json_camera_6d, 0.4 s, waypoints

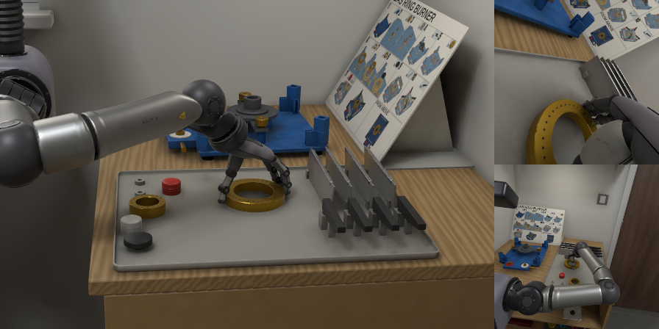R 9 47 1373, 0 93 37, 86 -19 48, 81, tips 14 -16 100, 18 95 101, 3 94 104, -11 92 101. Base. Camera 549, 2 -93 -36
{"arm": {"position": [0.009, 0.047, 1.373], "rotation": [-0.518, -0.314, 0.796, 0.855, -0.188, 0.483], "gripper": 0.081, "thumb": [0.014, -0.016, 0.100], "index": [0.018, 0.095, 0.101], "middle": [0.003, 0.094, 0.104], "ring": [-0.011, 0.092, 0.101]}, "base": [0.000, 0.000, 0.000]}

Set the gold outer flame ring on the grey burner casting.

{"arm": {"position": [0.009, 0.040, 1.370], "rotation": [-0.518, -0.313, 0.796, 0.855, -0.189, 0.483], "gripper": 0.081, "thumb": [0.011, -0.002, 0.104], "index": [0.017, 0.082, 0.105], "middle": [0.004, 0.085, 0.105], "ring": [-0.010, 0.090, 0.102]}, "base": [0.000, 0.000, 0.000]}
